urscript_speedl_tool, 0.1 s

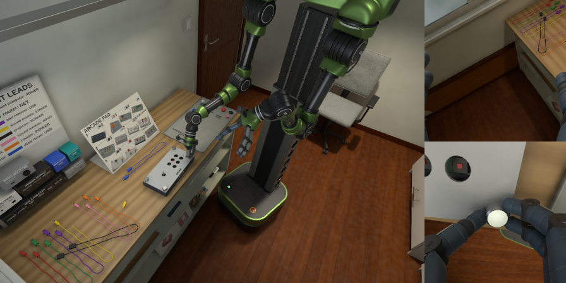R -54 1120 974, 3 100 4, 24 -4 97, 16, tips 0 -17 145, 12 15 146, -12 17 147. L 109 662 632, -61 53 -59, -49 34 81, 126, tips 0 75 145, 12 -75 147, -12 -74 146. Base. Camera 1184, 5 72 70, 100 -7 0

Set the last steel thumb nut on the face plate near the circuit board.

speedl(in_tool([0.000, 0.000, 0.000, 0.00, 0.00, 0.00]), a=5) # right
rq_move(253) # right
set_thumb([0.000, 0.000, 0.000]) # right
set_index([0.000, 0.000, 0.000]) # right
set_middle([0.000, 0.000, 0.000]) # right
speedl(in_tool([0.000, 0.000, 0.000, 0.00, 0.00, 0.00]), a=5) # left
rq_move(0) # left
set_thumb([0.000, 0.000, 0.000]) # left
set_index([0.000, 0.000, 0.000]) # left
set_middle([0.000, 0.000, 0.000]) # left
set_base([0.000, 0.000, 0.00])
